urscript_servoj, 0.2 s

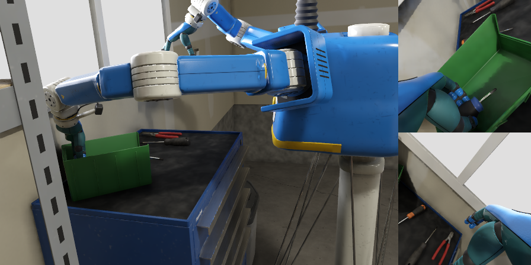R joints 85 61 -43 121 -103 104 -107, 498 -111 319, 0 0 -100, 100 0 0, 96, tips 15 -12 123, 21 106 124, 4 106 125. L joints 80 68 -84 72 113 -63 -37, 642 330 86, -17 22 -96, -59 76 28, 27, tips 14 -26 124, 20 -68 125, 4 -68 125. Torso joints 688. Camera -3 1090 461, 33 -89 -31, -94 -33 -7
servoj([1.4922, 1.0695, -0.7589, 2.1174, -1.8006, 1.8069, -1.8655]) # right
rq_move(0) # right
set_thumb([0.015, -0.012, 0.123]) # right
set_index([0.021, 0.106, 0.124]) # right
set_middle([0.004, 0.106, 0.125]) # right
servoj([1.3923, 1.1872, -1.4723, 1.2582, 1.9738, -1.0924, -0.6474]) # left
rq_move(184) # left
set_thumb([0.014, -0.026, 0.124]) # left
set_index([0.020, -0.068, 0.125]) # left
set_middle([0.004, -0.068, 0.125]) # left
set_torso([0.688])

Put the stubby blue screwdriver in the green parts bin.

servoj([1.4915, 1.0705, -0.7584, 2.1181, -1.8004, 1.8065, -1.8657]) # right
servoj([1.3244, 1.1530, -1.4694, 1.2368, 1.9541, -1.0324, -0.6658]) # left
rq_move(223) # left
set_thumb([0.018, -0.060, 0.110]) # left
set_index([0.020, -0.044, 0.116]) # left
set_middle([0.005, -0.056, 0.120]) # left
